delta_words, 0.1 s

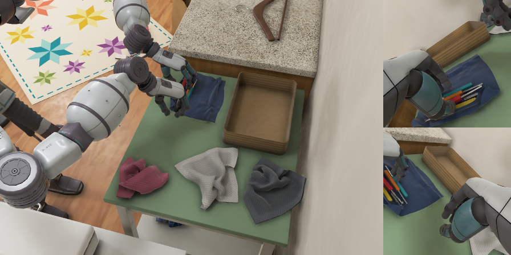R -76 973 914, 1 100 0, 99 -1 15, 13, tips 22 41 153, 30 75 154, 6 75 154. L -44 1031 1113, 29 96 -7, -93 29 22, 31, tips 21 -32 153, 30 -83 155, 6 -84 154. Camera 1079, 0 76 65, 100 1 0

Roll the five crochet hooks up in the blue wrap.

R right 0 close 1t500500500i500500500m500499500 L right 1 up 3 tipaway 1 tipleft 3 open 19t500511500i500489500m500489500
